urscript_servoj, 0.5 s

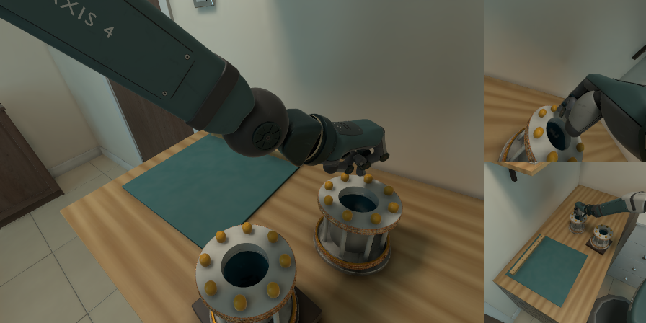R joints 18 40 96 -15 6, 733 -203 155, 37 -6 -93, 86 -37 37, 0, tips 21 44 80, 17 48 125, 6 44 74. Torso joints 619. Base. Camera 403 -362 425, 44 70 -57, 79 -61 -13
servoj([0.3192, 0.7050, 1.6795, -0.2682, 0.0996])
rq_move(255)
set_thumb([0.021, 0.044, 0.080])
set_index([0.017, 0.048, 0.125])
set_middle([0.006, 0.044, 0.074])
set_torso([0.619])
set_base([0.000, 0.000, 0.0000])

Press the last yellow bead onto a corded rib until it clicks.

servoj([0.3387, 0.5744, 1.9431, -0.4039, 0.0960])
set_thumb([0.022, 0.044, 0.080])
set_index([0.017, 0.049, 0.125])
set_base([0.000, 0.000, -0.0001])
